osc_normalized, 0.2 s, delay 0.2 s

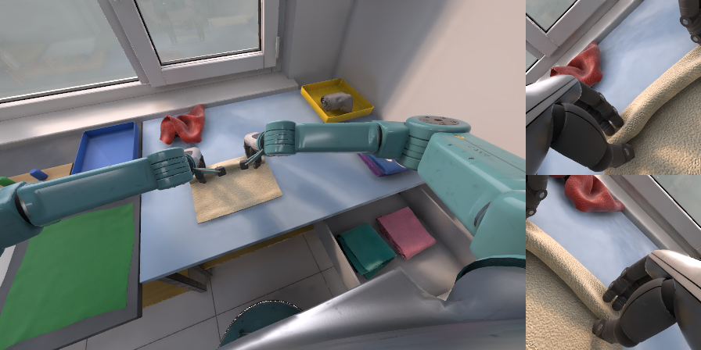R 583 -131 733, 6 5 -100, 100 5 7, 24, tips 15 27 125, 21 67 126, 4 66 125. L 582 31 734, 6 -6 -100, -100 5 -7, 24, tips 16 -27 125, 21 -67 125, 4 -67 125. Base. Head -20 54. Camera 203 -25 1204, 55 -20 -81, -34 -94 0

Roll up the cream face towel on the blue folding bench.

[0.075, 0.002, 0.060, -0.010, 0.116, 0.000, 0.49, 0.000, 0.000, 0.000, 0.000, 0.000, 0.000, 0.000, 0.000, 0.000, 0.080, -0.004, 0.056, 0.009, 0.128, 0.001, 0.49, 0.000, 0.000, 0.000, 0.000, 0.000, 0.000, 0.000, 0.000, 0.000, 0.000, 0.000, 0.000, 0.000, 0.000]
